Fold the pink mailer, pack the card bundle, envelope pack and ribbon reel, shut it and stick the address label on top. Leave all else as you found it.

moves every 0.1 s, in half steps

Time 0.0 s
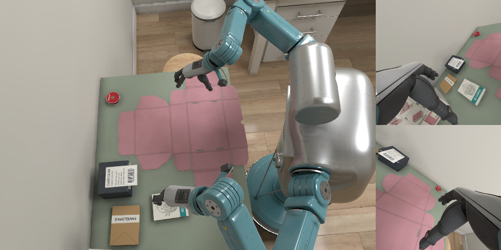C563 R500737408500600500402500520096t515488623i521606624m504606625e549705470 L490714298500600500598500480096t515512623i521394624m504394625e547708244

hold
B498496504
B494486513
B489472525
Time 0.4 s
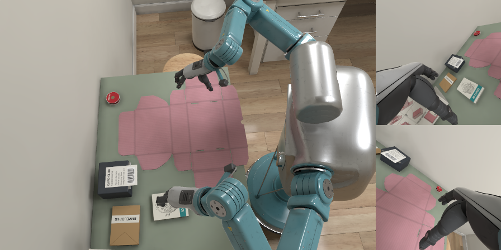C563 R501737408500600500401500517096t515488623i521606624m504606625e549705471 L494714298500600500599500483096t515512623i521394624m504394625e551708245

B484460535
B480452543
B479448547
B479448547
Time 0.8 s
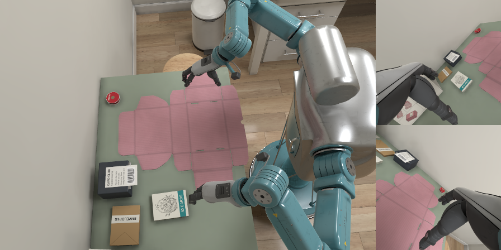C563 R508737411500600500400500504096t515488623i521606624m504606625e547705479 L517714301500600500600500496096t515512623i521394624m504394625e578708256

B481452544
B484459537
B488471527
B494484515
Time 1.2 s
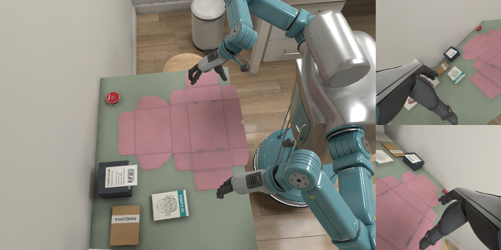C563 R513737415500600500400500493096t515488623i521606624m504606625e544705487 L533714306500600500600500507096t515512623i521394624m504394625e601708268

hold
hold
hold
hold
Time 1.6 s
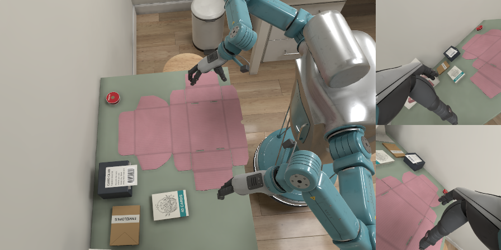C563 R513737414500600500400500493096t515488623i521606624m504606625e544705487 L532714306500600500600500507096t515512623i521394624m504394625e602708269

hold
hold
hold
R500496500 L501496501
R503482500e495510494 L503482500e487500501
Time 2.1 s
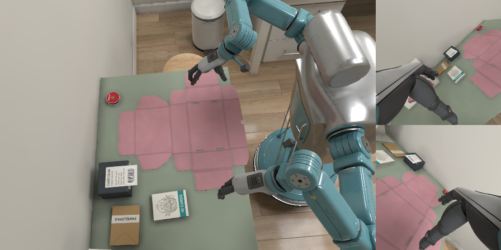C563 R513737414500600500400500493096t515488623i521606624m504606625e544705487 L533714306500600500600500507096t515512623i521394624m504394625e602708269

R503464500e495510489 L504464499e481492504
R503452500500500503500e498500486 L504454499e479482506
R503452500e502494484 L503450500499500501500e478478509
R500456500500500500500e503488486 L499456501e486474508
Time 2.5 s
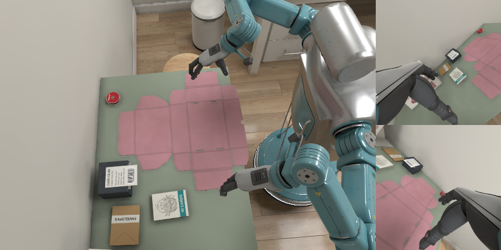C563 R514728414499600500400499493096t515488623i521606624m504606625e543705484 L534706306500600500600500507096t515512623i521394624m504394625e597705270

R499464501e506484489 L499464501500500500500e490474507
R500464500e506486489 L500464500e490476507
R499462499e506486486 L497462500e487476509
R497468500e505492485 L497468500e487478509
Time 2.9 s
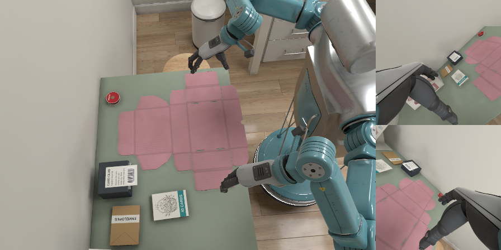C563 R514718414499600500400499493096t515488623i521606624m504606625e545702482 L533696306499600500600501507096t515512623i521394624m504394625e595699272

R497482500501500499500e503502486 L494482500e488488508
R496496501e500512489 Le488502508
R497502500e499512493
hold
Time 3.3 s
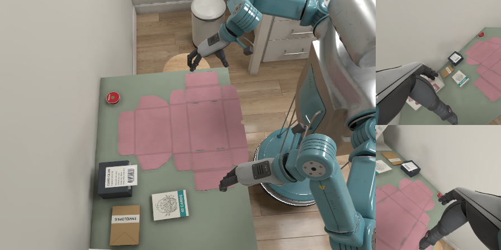C563 R513716414500600500400500493096t515488623i521606624m504606625e545704479 L533694306499600500600501507096t515512623i521394624m504394625e593698273

hold
hold
hold
Li499500500m500513500
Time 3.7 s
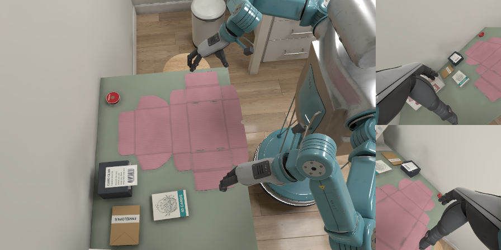C563 R513716414500600500400500493096t515488623i521606624m504606625e545704479 L533693306499600500600501507096t515512623i521394624m504394625e593698273

Li497500500m500539491
Li495500500m501557468
Li495500500m502548453
Lm502525459
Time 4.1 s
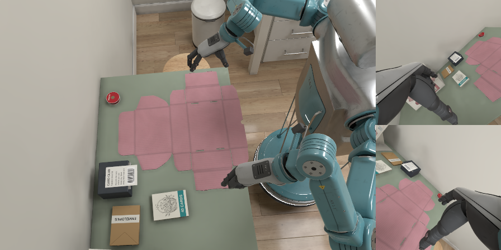C563 R513716414500600500400500493096t515488623i521606624m504606625e545703479 L533693306499600500600501507073t515512623i516395624m505454588e593698273

hold
Lm500501492
hold
Lm500500499
Ri499500500m500490500
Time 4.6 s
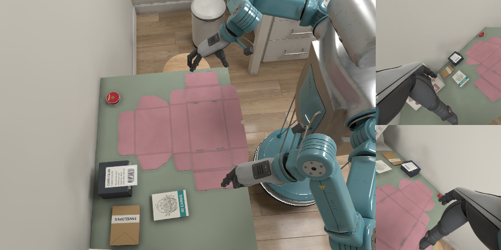C563 R513716414500600500400500493096t515488623i521606624m504606625e545703479 L533693306499600500600501507072t515512623i515395624m506456575e593698273

Ri497500500m500466493
Ri495500500m501445471
Ri495500500m502449457
Rm502471460
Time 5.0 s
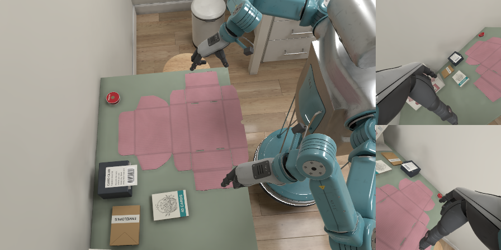C563 R513716414500600500400500493076t515488623i517605624m505553600e545703479 L533693306499600500600501507072t515512623i515395624m506456575e593698273

hold
Rm500498491
Rm500500494
Rm500500496
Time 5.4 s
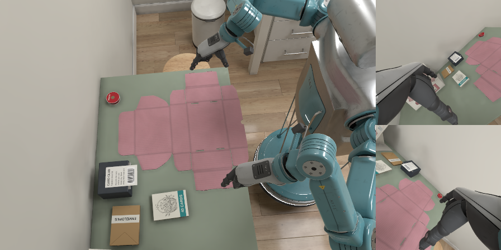C563 R513716414500600500400500493072t515488623i515605624m506544577e545703479 L533693306499600500600501507072t515512623i515395624m506456575e593698273

R509516497500496500500t500505501i500490501e503502509 L495512513500508500500e503500497
R524550494500488497500t500510502i500484501e509502530 L487538536500522500500e509508495
R537576493502482496500t500511501i500484497e514498544 L481558556499532501500e504518496
R543584493502480493500t500512500i500487489e514504542 L480566563497538503500
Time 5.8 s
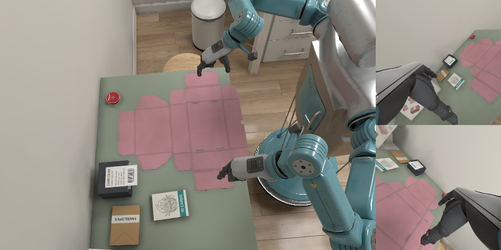C563 R518726413501600501401501485056t515496625i515590624m506544574e547703485 L530701313499600499600501493072t515512623i515395624m506456575e593700273

R544584492502478493500t500510495i501487483e510524531 L478566562497538503500
R544584492500478494500t500511489i501490486 L480566560497538503500
R543586493500480494500t500512483 L478566562497538503500
R543584493502480493500t500510486i500497498 L480564563500538503500e477538513
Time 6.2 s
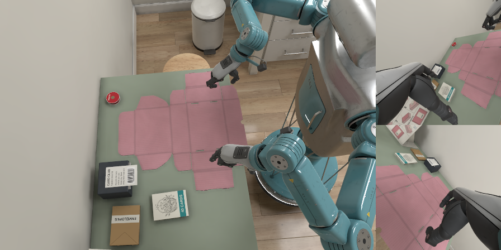C563 R527744412505600503405506470034t516511615i516576608m506544574e548711490 L525715326497600497594502465072t515512623i515395624m506456575e591706274

R543584490503478494500t500506496 L478564562500538503500
R543584490502478496500t500503503i501493499m500500498 L480564560497538503500
R543584490500480494500t500502498i500499500m500499500 L480566560497538503500
R543584493500480494500t500501496m500500501 L478566562499538501500
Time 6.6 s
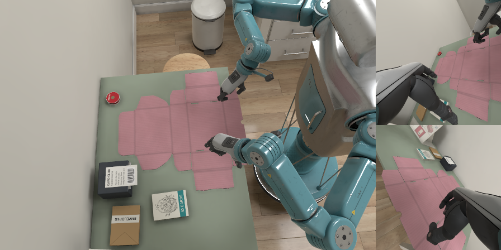C563 R537762410509599505411510455025t516517611i517571607m506544573e551722491 L520729339494600497580503439072t515512623i515395624m506456575e585714278

R543584493502478496500m500500501 L478566562499536501500
R541584491502478496500t501501498 L481564562498536504500
R536568491502484496500t500503499i500497499m500500499 L481564562498538504500
R520534495500492497500t500507499i501493498m500500497 L480564560497538503500
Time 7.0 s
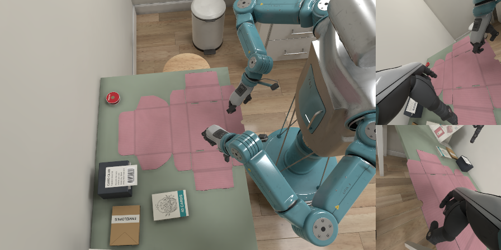C563 R546780408511599508419513443024t516519606i516573607m506544574e554732492 L516743353491600497559503420072t515512623i515395624m506456575e578722285

R504508499t499500500i500499500m501500500 L478566562497538503500
Rt500499500i499503501m500500501 L478566562497538503500
L480564560497538503500
L480564560498536504500
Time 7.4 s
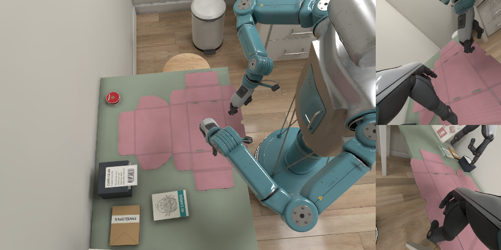C563 R547781408511599508420514442023t516520606i517572607m506543574e554732492 L511756364489599497537501407072t515512623i515395624m506456575e570729295

Ri500501500 L480564560498536504500
L478566562497538503500
L484552550499530501500
L494526525499516501500
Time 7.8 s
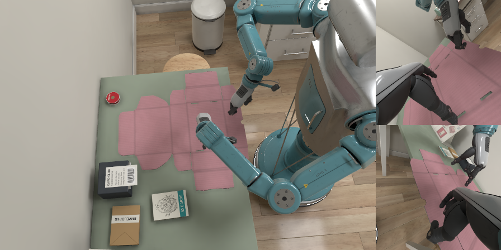C563 R546781408511599508420514442024t516520606i516574607m506544574e554732492 L506771379487599499509500400072t515512623i515395624m506456575e564734308

hold
hold
hold
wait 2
L499500499
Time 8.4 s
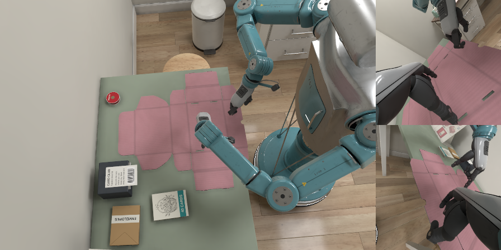C563 R546781408511599508420514442024t516520606i516574607m506544574e554732492 L506772379487599499507500400072t515512623i515395624m506456575e563735309

hold
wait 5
R500502500 L500502500
R501512501 L501518501e502504496
R503522503 L503538503e504512499
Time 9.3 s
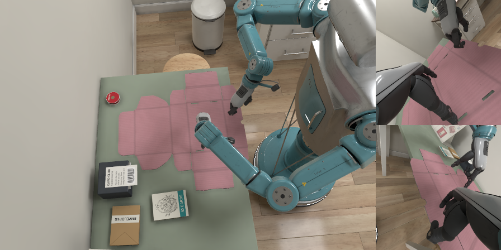C563 R547782408511599508420514442024t516520606i516574607m506544574e554733492 L506773379487599499507500400072t515512623i515395624m506456575e563735309

R503526503 L503546503
R503522503 L503544503
R501514501 L501540501
R499506501 L500532500
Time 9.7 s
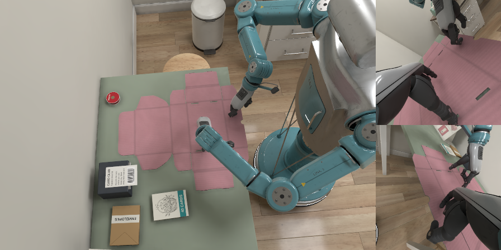C563 R547786409511599508420514442024t516520606i516574607m506544574e556736493 L507782380487599499507500400072t515512623i515395624m506456575e565739310

L501528501
L501524501
L501518499
hold
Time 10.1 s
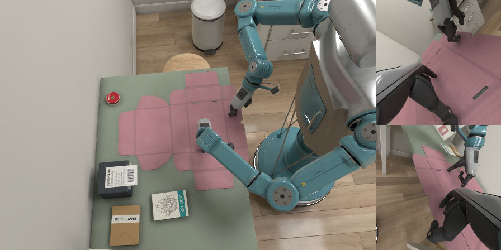C563 R547786409511599508420514442024t516520606i516574607m506544574e556736493 L507785380486599500507501400073t514514622i515395624m506456575e566740310

Lt501498501
hold
Lt501497501i501499500
hold
R497500500 Lt502497501
R496500498 Li502499500
Lt502496502
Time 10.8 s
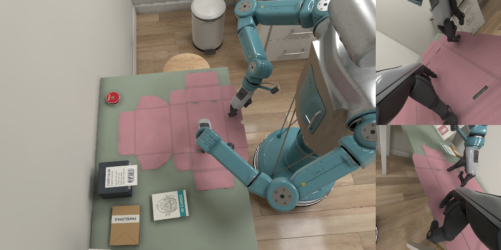C563 R547786409511599508420514442024t516520606i516574607m506544574e556736493 L507785380486599500507501400073t515513622i515394624m506456575e566740310

hold
hold
hold
Li501500500
hold
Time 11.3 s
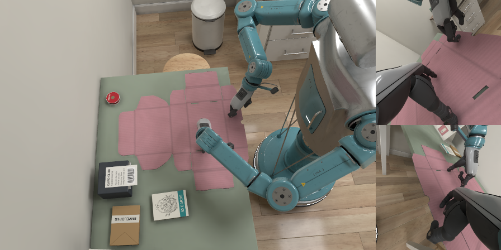C563 R547786409511599508420514442024t516520606i516574607m506544574e556736493 L506785380486599499507500400073t515513623i515394624m506456575e565740310

Lt502496501
Lt502495501
Lt502495502
hold
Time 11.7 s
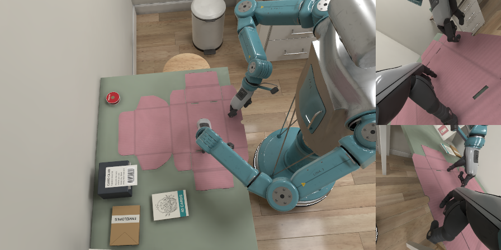C563 R547786409511599508420514442024t516520606i516574607m506544574e556736493 L506785380486599499507500400073t515513622i515394623m506456575e565740310

Li501501500
Lt502494502
hold
Li501502501
Li501504501
Li501506502
Li501507502
Lt502494502i501509503
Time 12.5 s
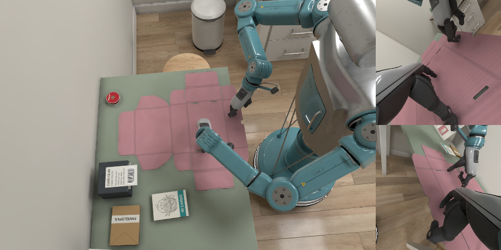C563 R547786409511599508420514442024t516520606i516574607m506544574e556736493 L506785380486599500507501400073t515513623i515395623m506456575e565740310

Li501510503
Lt502493502i501511503
Li501512503
Li501513503
Ri503495503 Li501514503
Lt502492503
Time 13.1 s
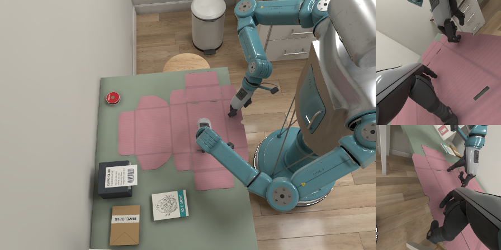C563 R547786409511599508420514442024t516520606i517574607m506544574e556736493 L506785380486599500507501400072t515514622i515396624m506456575e566741310

Ri503491497
Ri503491496 Lt502491503
Ri502491496 Li501513503
Ri501492495
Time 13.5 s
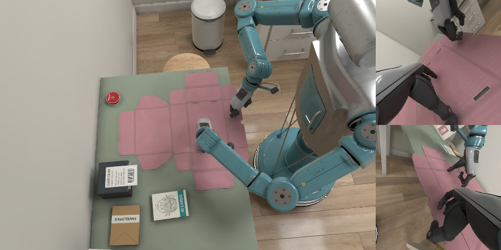C563 R547786409511599508420514442018t516520606i521563606m506544574e556736493 L506785380486599500507501400071t515513623i515397624m506456575e566741310

Ri501492495
Ri500492495 Li502513503
Ri500493494
Ri499493494
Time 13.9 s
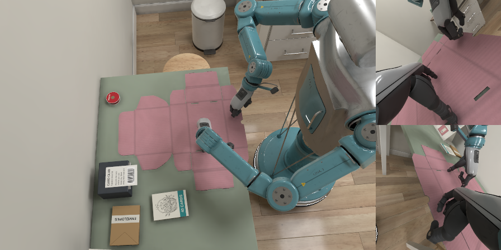C563 R547786409511599508420514442013t516520606i522553600m506544574e556736493 L506785380486599501507502400070t515512623i515398624m506456575e566741310

Ri500494494
Ri500494494
Ri501495494
Ri500495493
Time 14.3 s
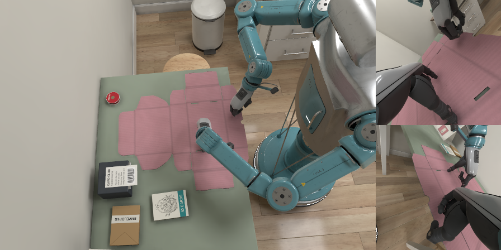C563 R547786409511599508420514442010t516520606i522546592m506544574e556736493 L506785380486599501507502400069t515512623i515398625m506456575e566741310

R499506501i499496493 L502524496
R497512500i499496494 L502528496
R494518500i499496495 L502530493
R490522498i499496496 L502530493t503493502
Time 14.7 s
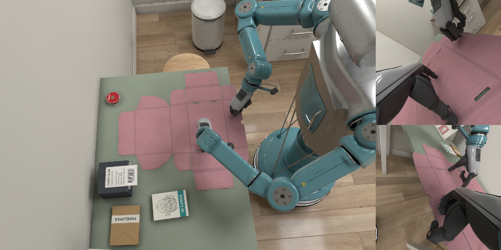C563 R547788409511599508420514442007t516520606i521541584m506544574e556737493 L506785381485599501507502400070t515512623i515399625m506456575e566741310

R484516498i499496496
R482508498i499496496
R482504498i499496496
R486502500i500496496
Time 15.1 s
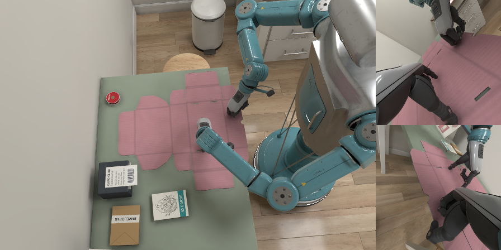C563 R544791408511599508420514442006t517519606i520536579m506544574e557737493 L506785381485599501507502400070t515512623i515399625m506456575e566741310

R489500500
Rt499501500
hold
hold
R489498500493500512500
